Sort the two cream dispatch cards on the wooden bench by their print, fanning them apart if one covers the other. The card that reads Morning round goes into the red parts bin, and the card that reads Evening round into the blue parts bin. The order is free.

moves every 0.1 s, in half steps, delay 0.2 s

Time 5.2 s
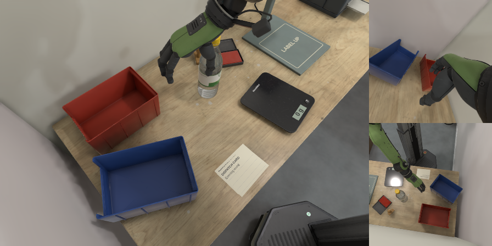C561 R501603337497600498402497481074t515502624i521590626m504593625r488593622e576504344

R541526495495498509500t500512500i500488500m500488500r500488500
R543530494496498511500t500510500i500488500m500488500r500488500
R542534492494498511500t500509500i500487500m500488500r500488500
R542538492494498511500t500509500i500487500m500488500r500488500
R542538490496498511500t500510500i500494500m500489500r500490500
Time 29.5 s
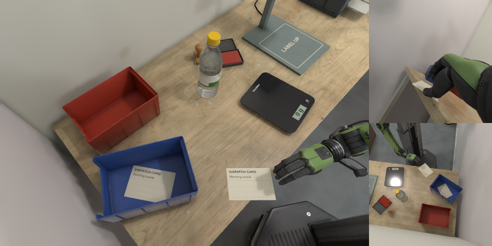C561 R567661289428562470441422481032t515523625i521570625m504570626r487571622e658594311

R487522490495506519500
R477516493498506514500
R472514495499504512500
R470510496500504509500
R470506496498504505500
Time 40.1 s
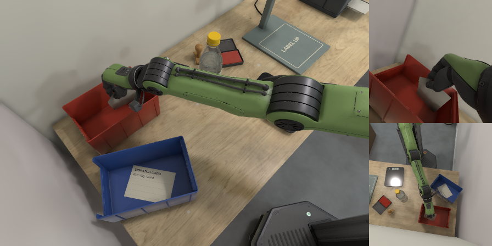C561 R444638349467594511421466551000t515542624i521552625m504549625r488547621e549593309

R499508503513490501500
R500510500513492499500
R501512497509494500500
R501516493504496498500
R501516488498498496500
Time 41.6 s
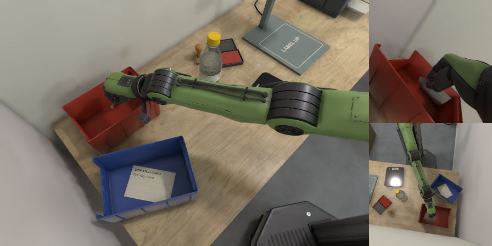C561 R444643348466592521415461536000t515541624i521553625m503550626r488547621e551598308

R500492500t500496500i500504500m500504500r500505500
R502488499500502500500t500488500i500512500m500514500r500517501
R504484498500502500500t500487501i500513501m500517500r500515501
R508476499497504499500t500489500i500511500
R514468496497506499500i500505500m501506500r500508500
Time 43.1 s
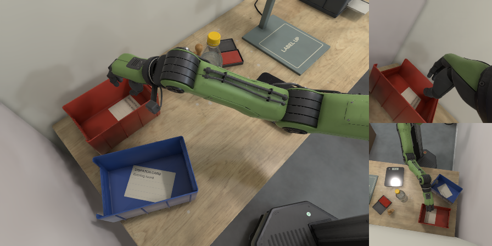C561 R458621343469593522420462547031t515524624i521569625m504570625r488570621e561611315

hold
hold
hold
hold
hold
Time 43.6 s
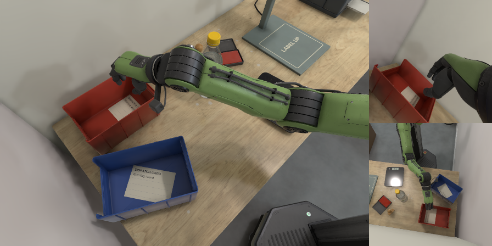C561 R459619342470593522420463547031t515524624i521569625m504570625r488570621e562611316

hold
hold
hold
hold
hold
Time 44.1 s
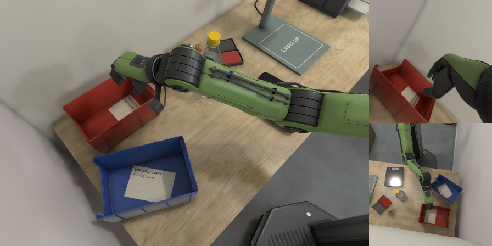C561 R459619342470593522420463547031t515524624i521569625m504570625r488570621e562611316

hold
hold
hold
hold
hold
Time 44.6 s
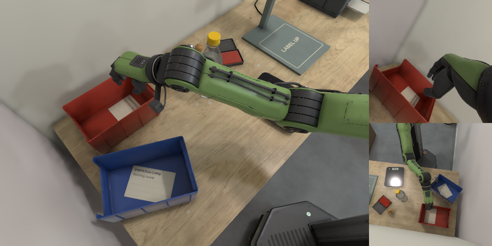C561 R459619342470593522420463547031t515524624i521569625m504570625r488570621e562611316

done
